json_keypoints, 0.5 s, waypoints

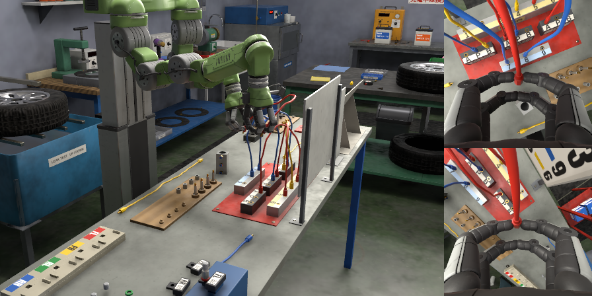R 660 -326 284, 3 5 -100, 81 -58 0, 9, tips 19 -13 131, 18 12 130, -18 4 130, -18 -7 130. L 484 -58 189, 35 -15 -93, -39 -92 0, 9, tips 18 13 131, 18 -12 130, -18 -5 131, -18 5 131. Base. Camera 1185 -1590 720, -43 84 -34, 89 46 1
{"right": {"points": [656.5, -332.3, 403.5, 648.6, -317.8, 283.8, 672.0, -334.7, 283.7], "thumb": [18.7, -13.3, 130.9], "index": [18.4, 11.6, 130.5], "middle": [-18.4, 3.6, 130.0], "ring": [-18.4, -6.6, 129.6]}, "left": {"points": [441.7, -39.9, 299.8, 478.0, -71.2, 188.9, 489.2, -44.6, 188.8], "thumb": [18.4, 13.0, 130.7], "index": [18.4, -11.8, 129.9], "middle": [-18.4, -4.7, 130.9], "ring": [-18.4, 5.1, 130.5]}, "base": [0.0, 0.0, 0.000]}

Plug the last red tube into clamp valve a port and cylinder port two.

{"right": {"points": [656.6, -334.3, 403.1, 652.3, -322.2, 283.3, 668.5, -333.9, 283.2], "thumb": [18.6, -5.1, 125.9], "index": [18.4, -2.3, 120.6], "middle": [-18.4, -9.4, 121.6], "ring": [-18.4, 5.5, 122.2]}, "left": {"points": [441.8, -41.2, 299.5, 479.8, -68.4, 188.5, 487.5, -50.0, 188.5], "thumb": [18.1, 3.9, 124.8], "index": [16.4, 2.2, 122.9], "middle": [-18.4, 10.5, 120.7], "ring": [-18.4, -9.9, 120.4]}, "base": [7.9, 134.2, 0.001]}
